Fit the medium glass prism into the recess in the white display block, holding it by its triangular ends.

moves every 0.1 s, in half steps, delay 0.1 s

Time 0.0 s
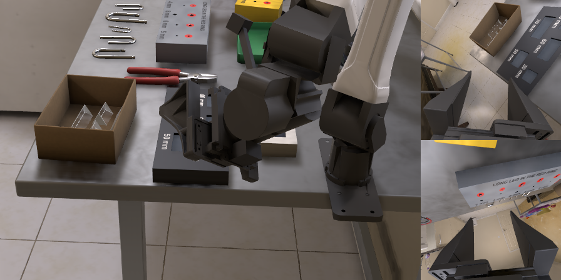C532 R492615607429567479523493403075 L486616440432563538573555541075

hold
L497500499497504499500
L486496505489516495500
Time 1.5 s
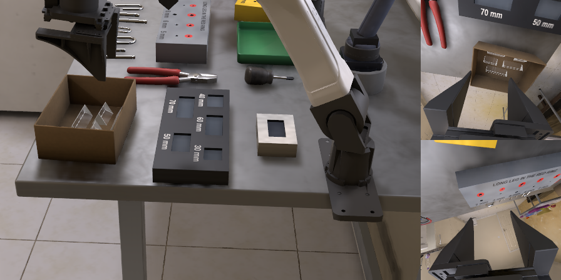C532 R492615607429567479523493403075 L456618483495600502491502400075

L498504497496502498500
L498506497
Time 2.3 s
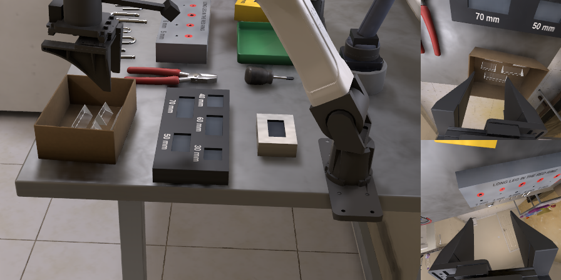C532 R492615607429567479523493403075 L458625482499600499491499400062

L506554488
L504554492498500501500
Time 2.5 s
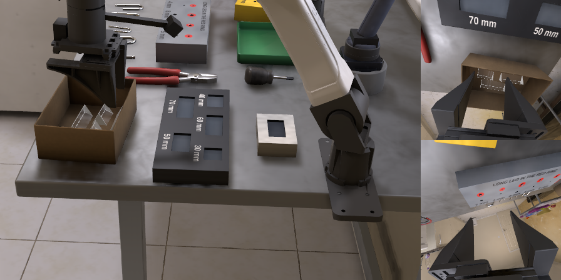C532 R492615607429567479523493403075 L460631481500600498491498400062

L505552494499498498500
L503538493
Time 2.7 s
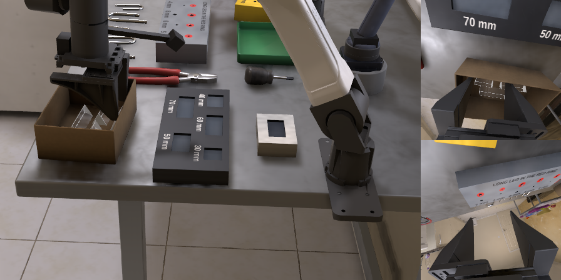C532 R492615607429567479523493403075 L460636481500600498491498400062

L503530493
L503520493496500498500
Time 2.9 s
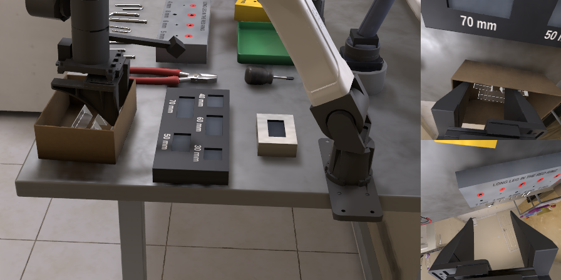C532 R492615607429567479523493403075 L460639481499600499491498400062

hold
L501512494498498497494
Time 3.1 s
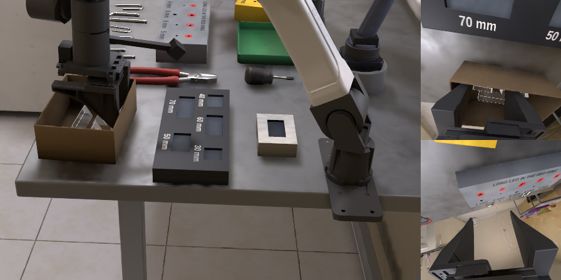C532 R492615607429567479523493403075 L461639481499600498491498400062

hold
L499512496499500498494
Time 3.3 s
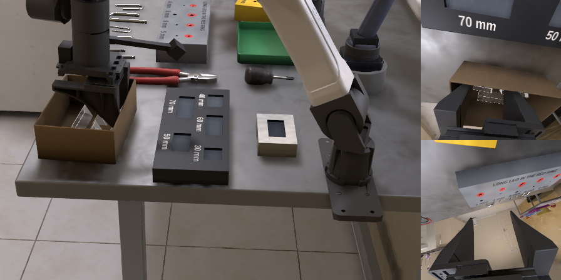C532 R492615607429567479523493403075 L461640480500600498491498400056

hold
L501512494499500498494
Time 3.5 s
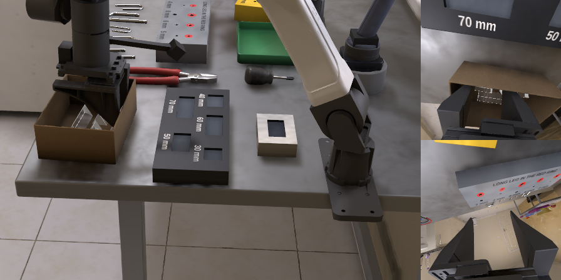C532 R492615607429567479523493403075 L460640481500600498491498400052

hold
L501512494498500497494
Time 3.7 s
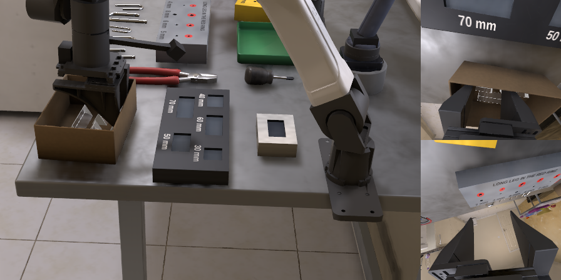C532 R492615607429567479523493403075 L460640481500600498491498400049

hold
L501512494499500498494
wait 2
L499500496
L495486496
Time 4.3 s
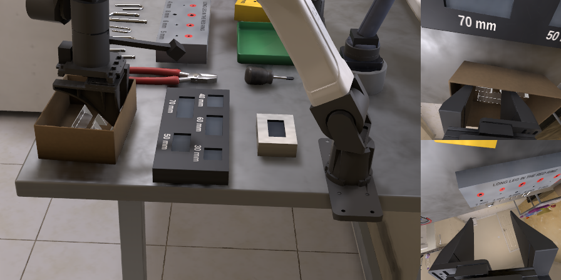C532 R492615607429567479523493403075 L460640480500600498491498400049

L491466494
L485450496
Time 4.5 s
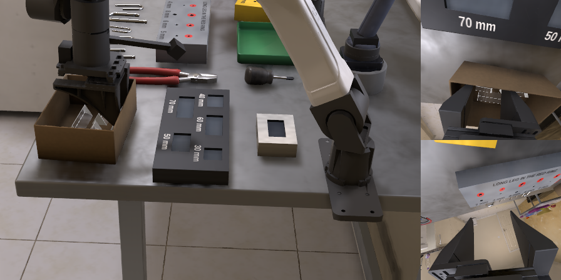C532 R492615607429567479523493403075 L461639480501600498491498400049

L486436497
L493426497
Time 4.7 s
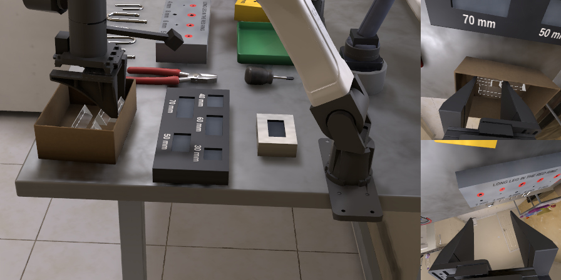C532 R492615607429567479523493403075 L460634480500600498491498400049

L516428499500500500500
L542436500503498501500
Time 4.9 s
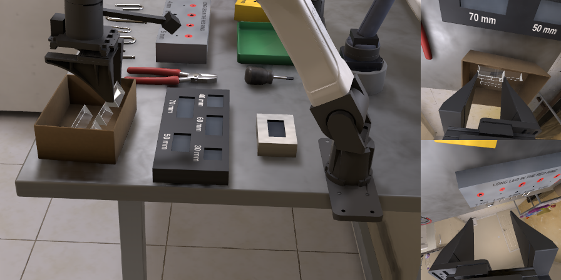C532 R492615607429567479523493403075 L459626481499600498491498400049

L565448496505496504500
L587462496508498509500
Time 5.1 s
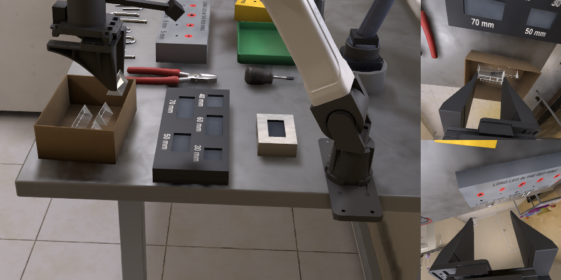C532 R492615607429567479523493403075 L461622480500600499492499400049

L604480492508498509500
L611496489507496510500
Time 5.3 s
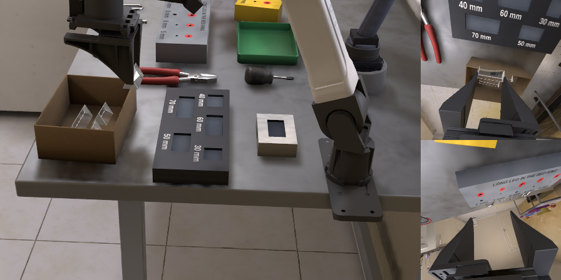C532 R492615607429567479523493403075 L469619479498600500492500400049

L615510487506496508500
L617518487506496505500
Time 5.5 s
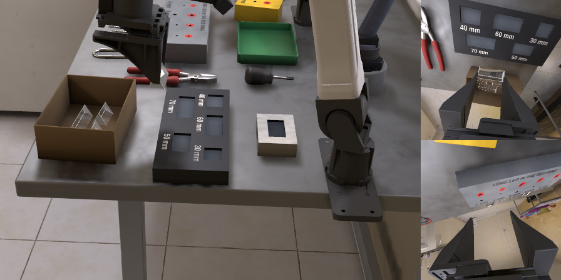C532 R492615607429567479523493403075 L479618478495600502493502400049

L615520487506496505500
L615522487506496505500
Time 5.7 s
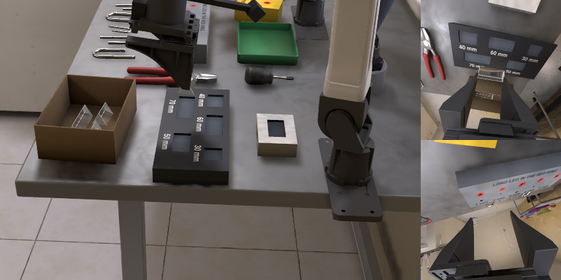C532 R492615607429567479523493403075 L491620476493600503494503400049

L612520483505496504500
L603518480501494502500
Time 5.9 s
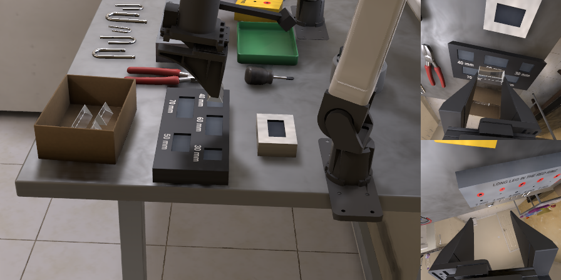C532 R492615607429567479523493403075 L502622474491600504495504400049

L580514482
L557512485498496501500
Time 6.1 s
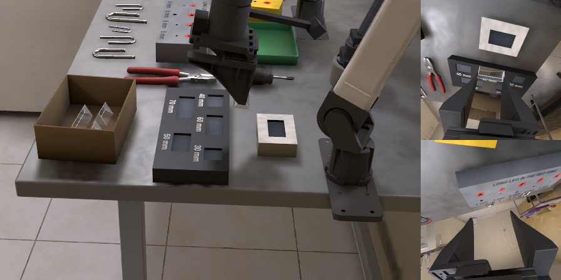C532 R492615607429567479523493403075 L512624473490599505496505400049

L530508491498498501500
hold
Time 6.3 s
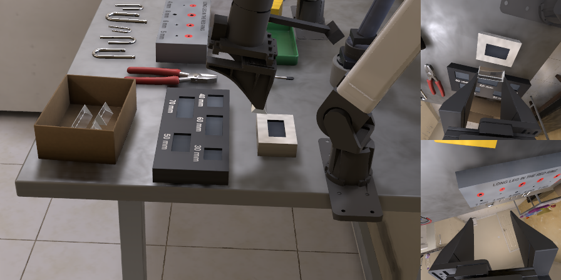C532 R492615607429567479523493403075 L517625471489599505497505400049

hold
hold
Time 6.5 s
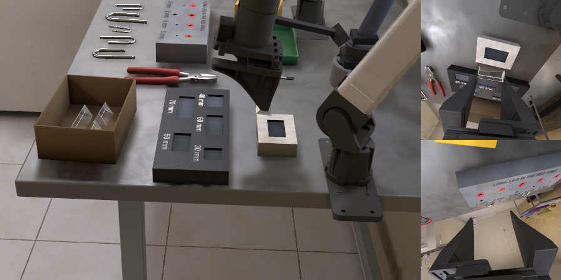C532 R492615607429567479523493403075 L518625471488599506497505400049

L509508496498498501500
L512516499
L517528500
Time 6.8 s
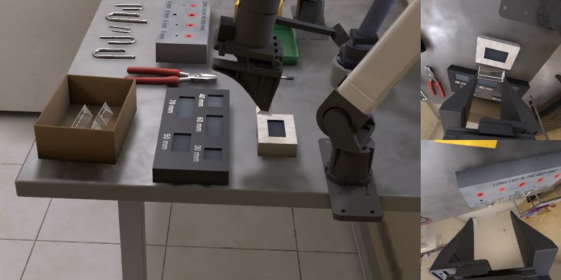C532 R492615607429567479523493403075 L518625471488599506497505400049

L520534498
L518532498498500504500
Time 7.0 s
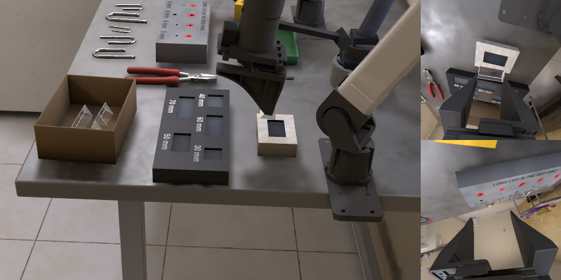C532 R492615607429567479523493403075 L520628471489599505497505400049

L510524500
L504516502
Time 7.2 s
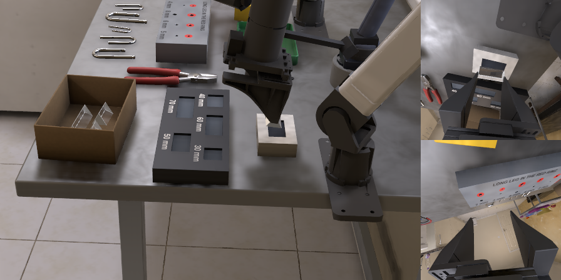C532 R492615607429567479523493403075 L522631471489599505497504400049

L502510499
hold
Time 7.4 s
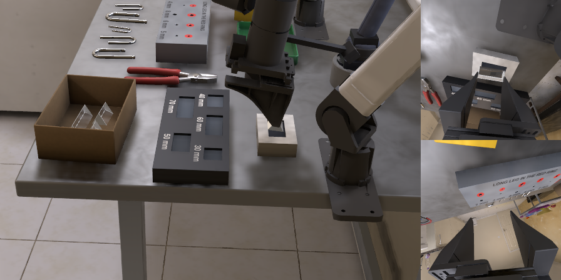C532 R492615607429567479523493403075 L523632471488599505497504400049

hold
hold
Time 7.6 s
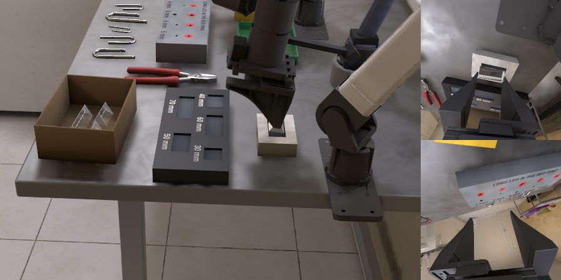C532 R492615607429567479523493403075 L523633471489599505497504400049

L496508498
L495510493
L502510492499500503500
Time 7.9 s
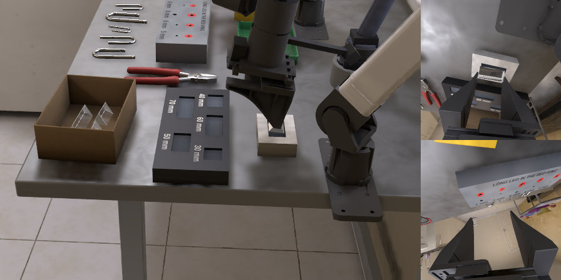C532 R492615607429567479523493403075 L523633471488599505497504400049

L503510491
L501506494495500496500
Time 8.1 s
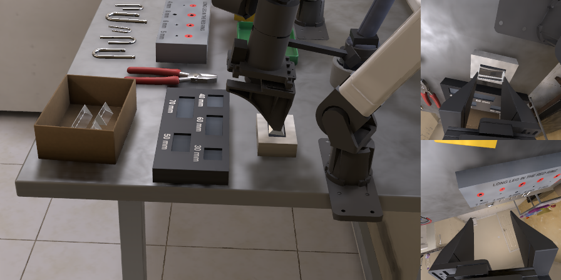C532 R492615607429567479523493403075 L524634471489599505497504400049

L498504497491500487500
L496506498488500482500
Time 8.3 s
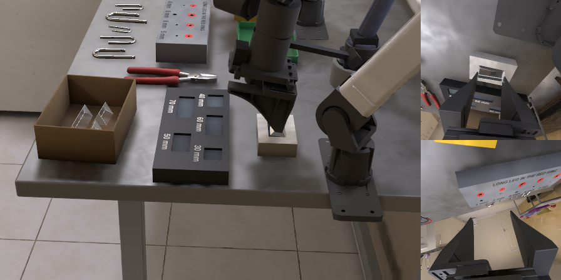C532 R492615607429567479523493403075 L524634470489599504497504400049

L494508499487500485500
L496506501492500491500
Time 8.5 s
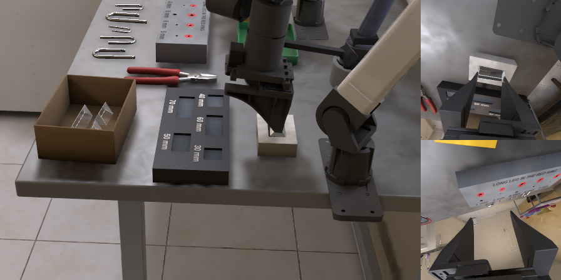C532 R492615607429567479523493403075 L524634470495600500498500400050

hold
hold
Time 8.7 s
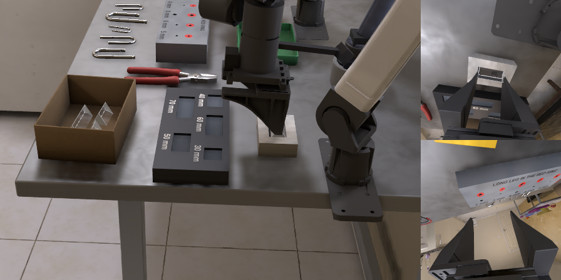C532 R492615607429567479523493403075 L524635470500600497497497400049

L493502500498500501513
hold
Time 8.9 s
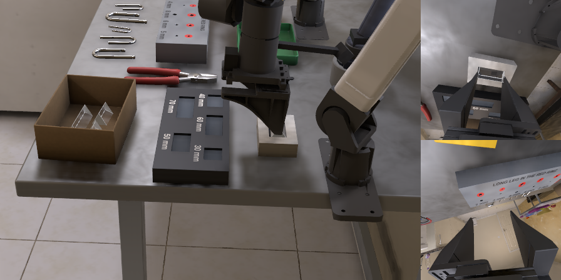C532 R492615607429567479523493403075 L524635470500600497497497400049

L494500502
hold
